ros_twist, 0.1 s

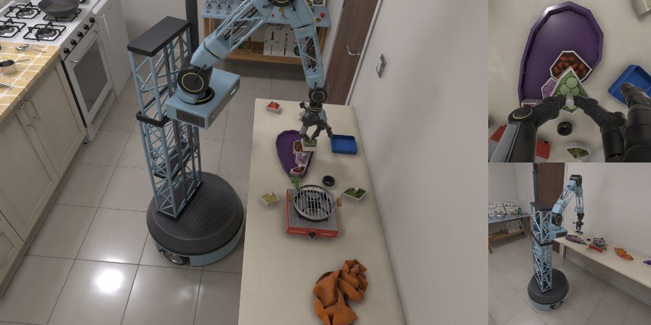R 576 180 139, 4 5 -100, 63 78 6, 9, tips 0 -17 175, 30 98 175, 0 15 178, -30 98 175. Base. Camera 732 -1133 1278, -24 65 -72, 92 40 5

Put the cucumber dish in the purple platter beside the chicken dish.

twist: {linear: {x: -0.267, y: 0.017, z: -0.016}, angular: {x: -0.01, y: 0.03, z: 0.15}}
gripper: {position: 0.000}
thumb: {thumb_x: 0.000, thumb_y: 0.000, thumb_z: 0.000}
index: {index_x: 0.000, index_y: -0.033, index_z: 0.019}
middle: {middle_x: 0.000, middle_y: 0.000, middle_z: 0.000}
ring: {ring_x: 0.000, ring_y: -0.033, ring_z: 0.009}
cmd_vel: {linear: {x: 0.000, y: 0.000}, angular: {z: 0.00}}
